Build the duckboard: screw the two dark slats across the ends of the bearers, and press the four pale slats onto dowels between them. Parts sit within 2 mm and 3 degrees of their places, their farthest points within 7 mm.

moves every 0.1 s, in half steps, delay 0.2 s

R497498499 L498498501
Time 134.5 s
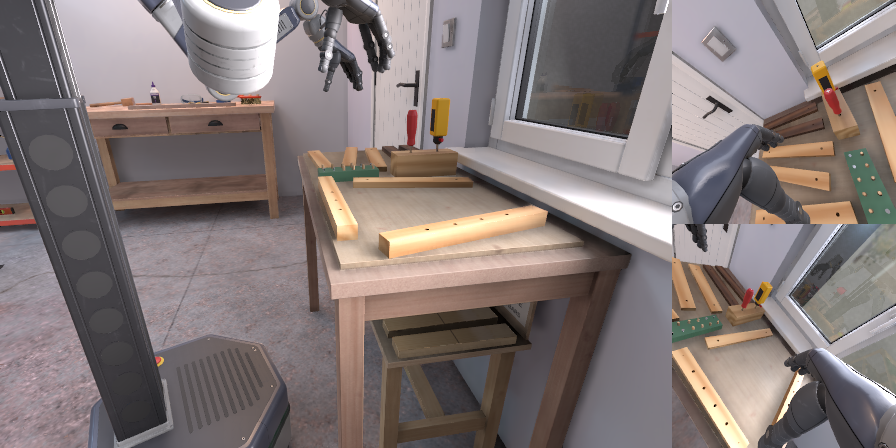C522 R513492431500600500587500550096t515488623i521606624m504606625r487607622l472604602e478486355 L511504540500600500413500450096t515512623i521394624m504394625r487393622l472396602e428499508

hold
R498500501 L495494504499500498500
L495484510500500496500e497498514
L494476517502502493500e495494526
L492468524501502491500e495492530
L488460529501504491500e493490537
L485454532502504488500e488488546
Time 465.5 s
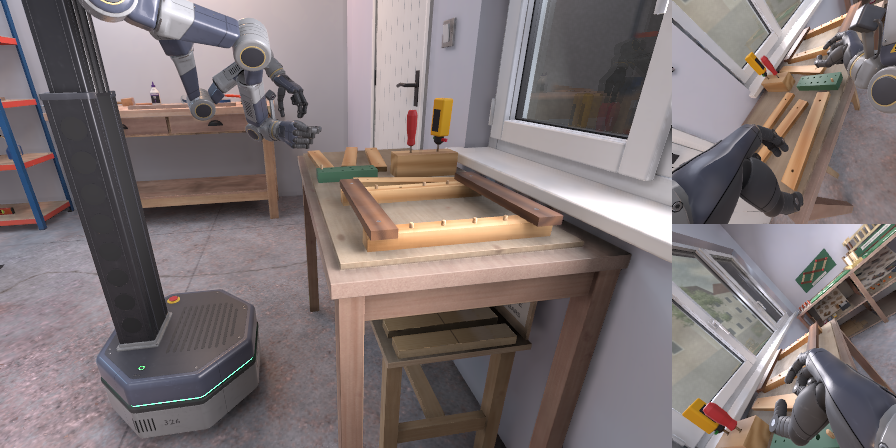C522 R495533517599510501502493400013t517527607i517567607m506544574r490540566l479539559e453477495 L463528593500600500410500545061t515491625i523416626m506416625r490460566l478461559e377518601

hold
hold
hold
L500500500
hold
hold
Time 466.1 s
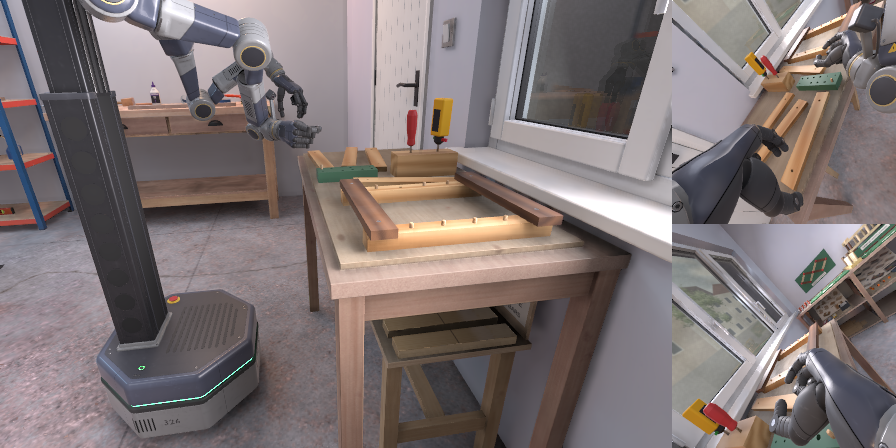C522 R495533517599510501501493400013t517527607i517567607m506544574r490540566l479539559e453477495 L463528593500600500410500544061t515491625i523416626m506416625r490460566l478461559e377519601

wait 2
R499500496504500500500
R497504493513502499500
R495508487521506498500
R492514484529510497500
R488516481538512498500
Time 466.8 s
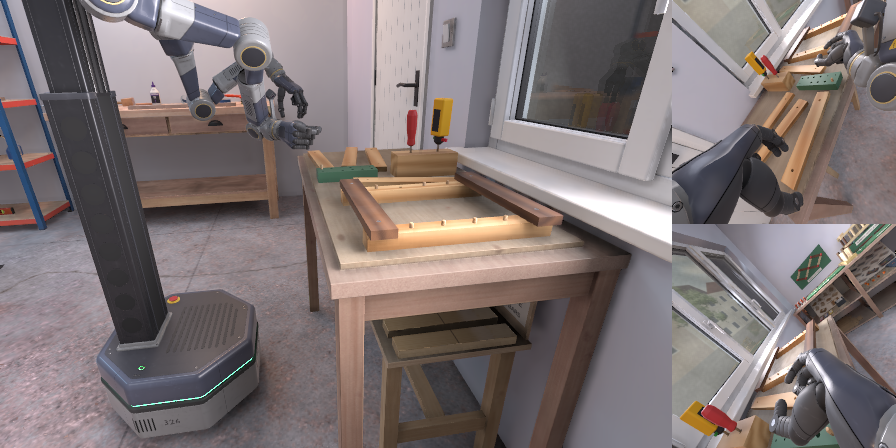C522 R495534516600509500499502400013t517527607i517567607m506544574r490540566l479539559e454478494 L463528593500600500410500544061t515491625i523416626m506416625r490460566l478461559e377519601

R487516479546516497500
R485516478554522494500
R483518479559528492500
R483516479565534490500
R483514479568540486500
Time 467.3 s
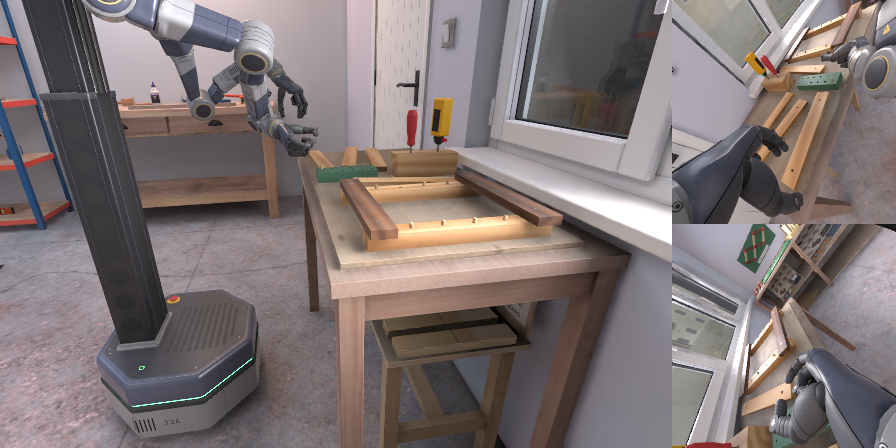C522 R491539511599507485483547414013t517527607i517567607m506544574r490540566l479539559e457481485 L463528593500600500410500544061t515491625i523416626m506416625r490460566l478461559e377519601

R482512481571546485500
R475512486576552485500
R467512494580558490500
R458512502582564496500
R447506512582566502500e492532430
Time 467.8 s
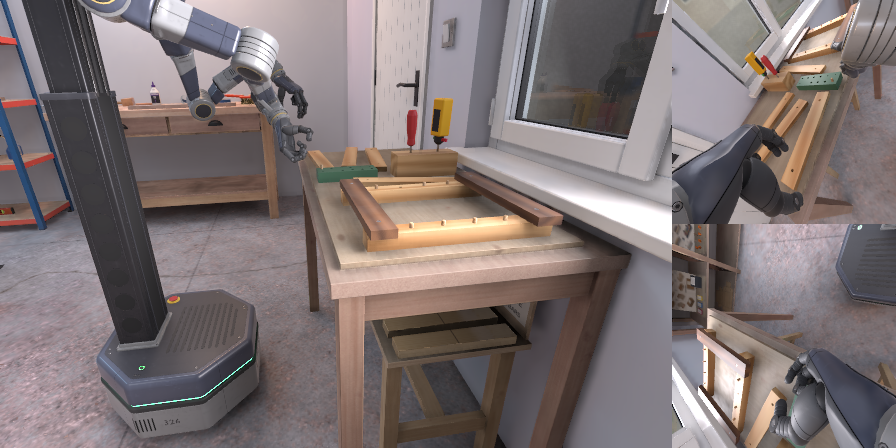C522 R483544506580523445465593489013t517527607i517567607m506544574r490540566l479539559e459486470 L463528593500600500410500544061t515491625i523416626m506416625r490460566l478461559e377519601

R441492525585568508500e487530430
R445474535584570512500e483532429
R454456537581572513500e476534434
R466440535574570514500e472532440
R478428530569566516500e471528447
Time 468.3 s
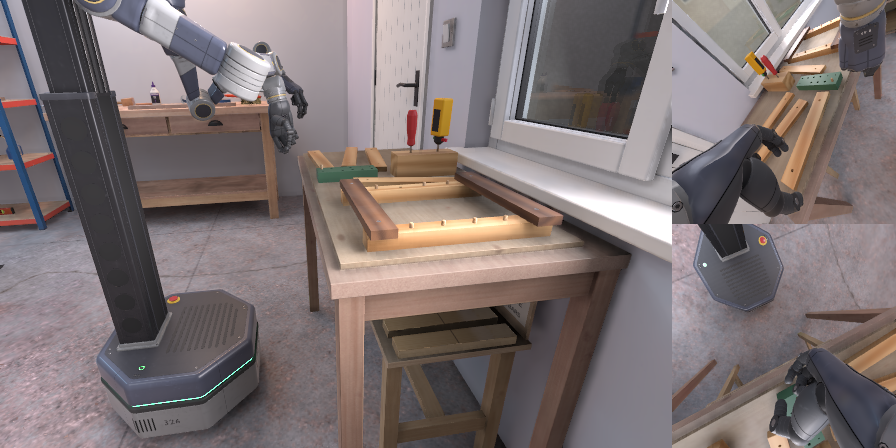C522 R468541514540572443479568570013t517527607i517567607m506544574r490540566l479539559e455496450 L463528593500600500410500544061t515491625i523416626m506416625r490460566l478461559e377518601

R485422523562560516500e471526453
R493420516555552513500e472524462
R497424508547544511500e475520469
R497434503540536510500e479516474
R498448501532528509500e482512481
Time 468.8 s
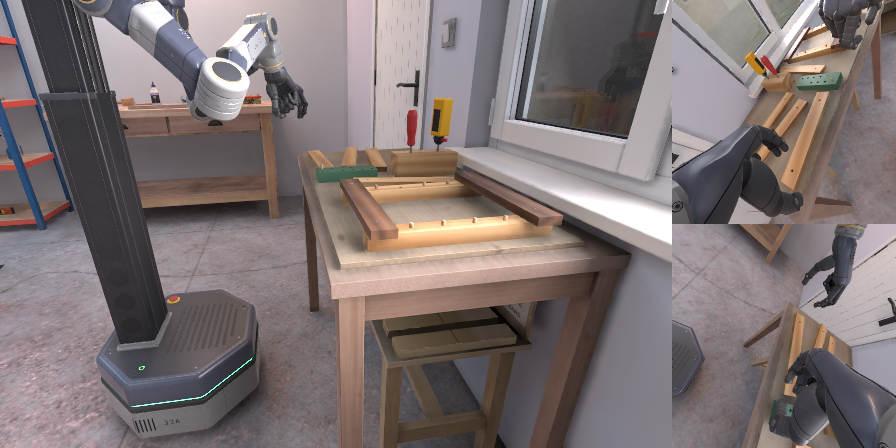C522 R464521521506598482521516596013t517527607i517567607m506544574r490540566l479539559e446502438 L463528593500600500410500544061t515491625i523416626m506416625r490460566l478461559e377518601

R497462499522518506500e487508488
R497478499512510504500
R499492498
R499498498
R499500498500500500500
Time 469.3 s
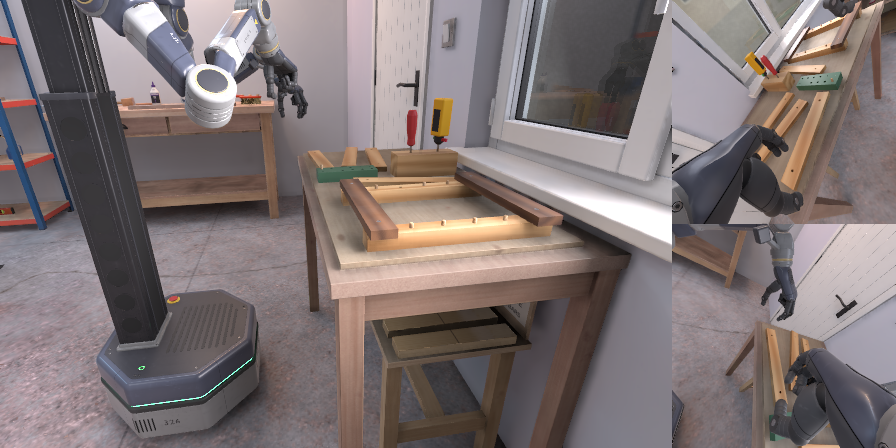C522 R464512522500600500536500593013t517527607i517567607m506544574r490540566l479539559e443505435 L463528593500600500410500544061t515491625i523416626m506416625r490460566l478461559e377518601

hold
hold
B503496500
B509489500
R500500496 B516480500
B522472500
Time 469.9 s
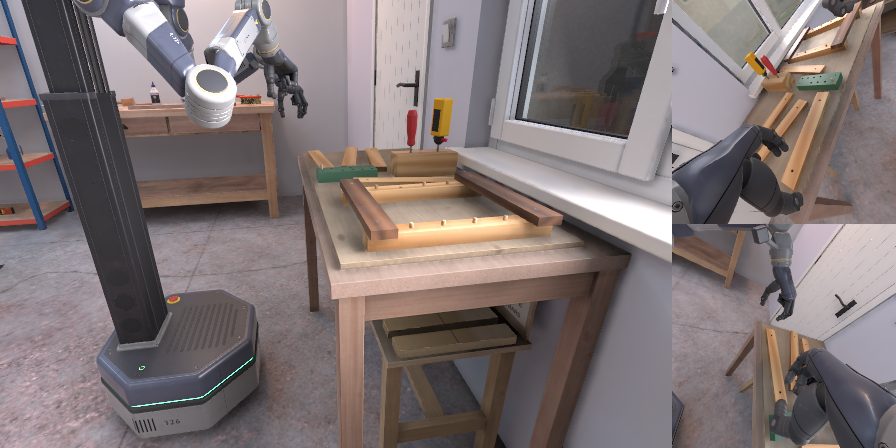C522 R465511521500600500536500593013t517527607i517567607m506544574r490540566l479539559e445505434 L464528592501600500410501544061t515491625i523416626m506416625r490460566l478461559e379518599

B527465499
B532459499
B536455500
B538452500
B539450499
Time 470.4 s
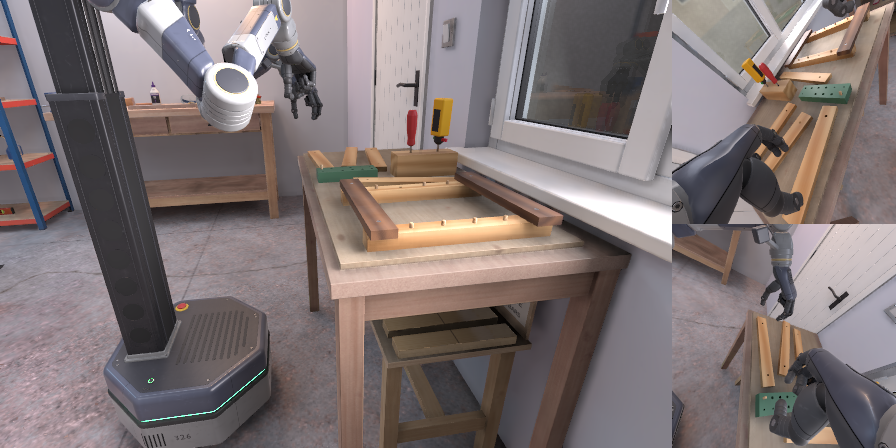C522 R482512505500600500536500593013t517527607i517567607m506544574r490540566l479539559e464505416 L482528576500600500410500545061t515491625i523416626m506416625r490460566l478461559e398518582

B540449499
B540450500
B538452500
B535456500
B531461499
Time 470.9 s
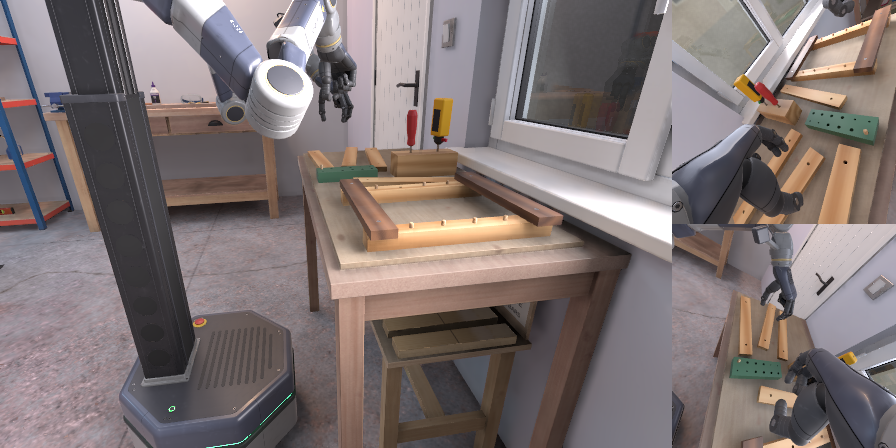C522 R508512480500600500536500593013t517527607i517567607m506544574r490540566l479539559e490505391 L508528551500600500411500545061t515491625i523416626m506416625r490460566l478461559e424518557

B526467499
B520474500
B514482500
B508490500
hold
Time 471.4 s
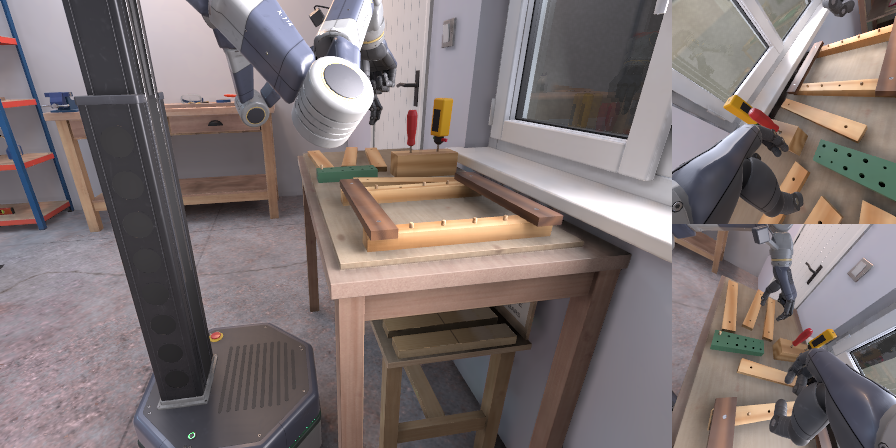C522 R527512463499600500537500593013t517527607i517567607m506544574r490540566l479539559e505505376 L527528533500600501411500545061t515491625i523416626m506416625r490460566l478461559e440518542

hold
hold
hold
hold
hold
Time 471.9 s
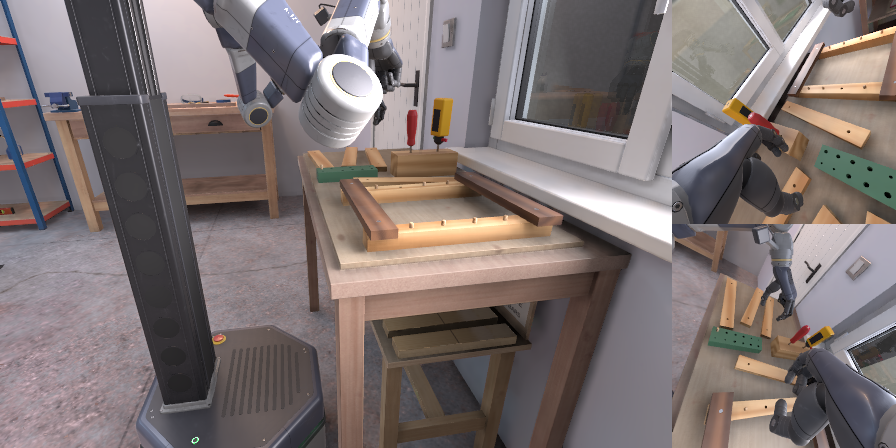C522 R527512463500600500536500593013t517527607i517567607m506544574r490540566l479539559e506505376 L527528534500600500411500545061t515491625i523416626m506416625r490460566l478461559e441518542

hold
hold
R487510516 L493498516
R475524536502502499500 L492498535
R462538556 L489500558
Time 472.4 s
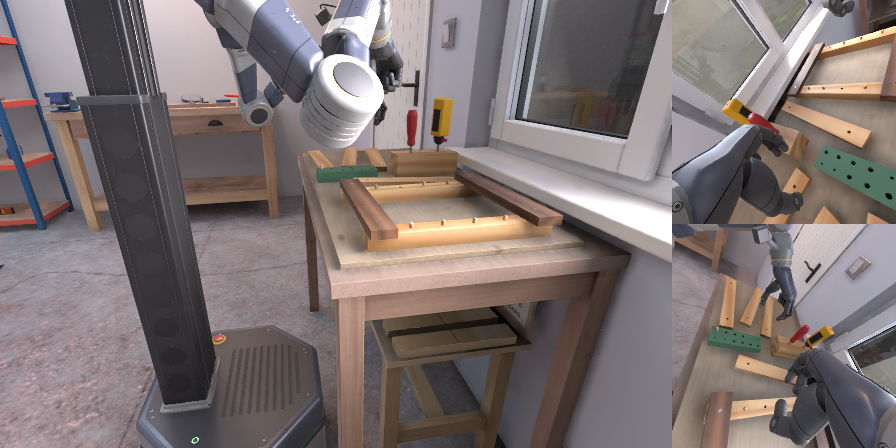C522 R526513464500600500537500593013t517527607i517567607m506544574r490540566l479539559e506505377 L527528535500600500411500545061t515491625i523416626m506416625r490460566l478461559e440518542

R453548572502502499500 L485500577
R449552578502504499500 L484498586
R449554578504504499500 L484498586
R448554576504504499500e492514550 L485500581e493476531
R448552576504504499500e495510552 L485498570e495476530
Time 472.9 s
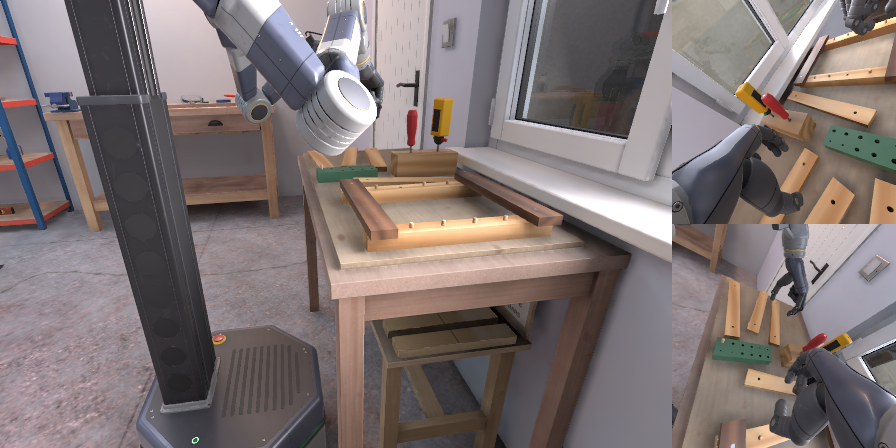C522 R516524481500600501539499592013t517527607i517567607m506544574r490540566l479539559e504511389 L524528553500600500411500545061t515491625i523416626m506416625r490460566l478461559e439514548

R448552576503504497500e490510558 L488498552e497482520
R448554576e489508558 L492498535
R450554575504502499500e487504561 L496498517
R451554573504504499500e487502559
R457560564504504499500e482504552 L499498496
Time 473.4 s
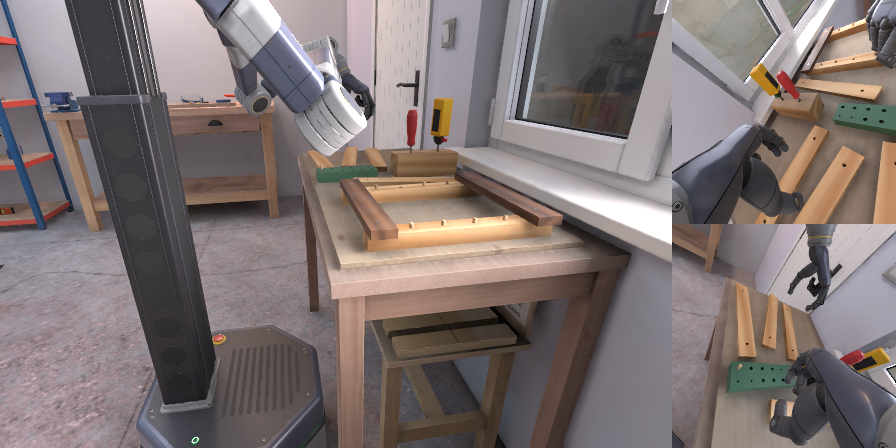C522 R501541506502600503542496591013t517527607i517567607m506544574r490540566l479539559e502513406 L522528569500600500411500545061t515491625i523416626m506416625r490460566l478461559e438510553

R467566552504504500500e479508539
R481560527e481510518
R494544507502502499500
R500522500
hold
